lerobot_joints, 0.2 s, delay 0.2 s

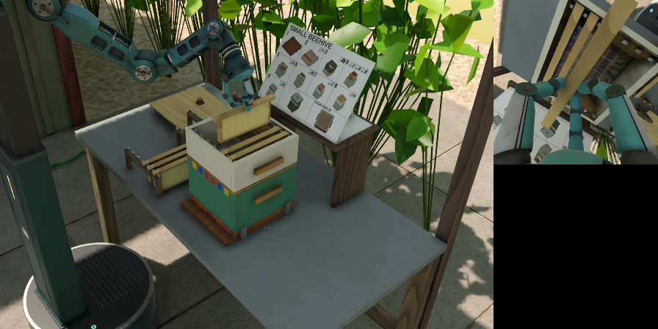R joints 39 45 81 -39 -87 -140, 463 -440 424, 0 -24 -97, 3 97 -24, 17, tips 0 -26 153, 10 6 148, -10 6 149. Torso joints 832. Base. Camera -522 -1620 1360, 52 61 -61, 77 -64 1
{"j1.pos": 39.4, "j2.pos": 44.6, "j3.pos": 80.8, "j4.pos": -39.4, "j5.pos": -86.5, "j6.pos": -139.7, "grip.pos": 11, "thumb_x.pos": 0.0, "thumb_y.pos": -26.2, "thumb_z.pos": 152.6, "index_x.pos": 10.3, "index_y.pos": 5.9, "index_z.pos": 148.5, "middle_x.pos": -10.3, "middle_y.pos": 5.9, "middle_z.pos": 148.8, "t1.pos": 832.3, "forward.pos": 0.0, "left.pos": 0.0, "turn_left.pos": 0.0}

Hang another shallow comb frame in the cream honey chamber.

{"j1.pos": 39.7, "j2.pos": 42.5, "j3.pos": 78.5, "j4.pos": -39.1, "j5.pos": -83.0, "j6.pos": -136.8, "grip.pos": 1, "thumb_x.pos": 0.0, "thumb_y.pos": -13.3, "thumb_z.pos": 147.6, "index_x.pos": 7.3, "index_y.pos": 4.0, "index_z.pos": 146.5, "middle_x.pos": -6.3, "middle_y.pos": 3.9, "middle_z.pos": 145.8, "t1.pos": 832.3, "forward.pos": 0.2, "left.pos": 0.0, "turn_left.pos": 0.0}
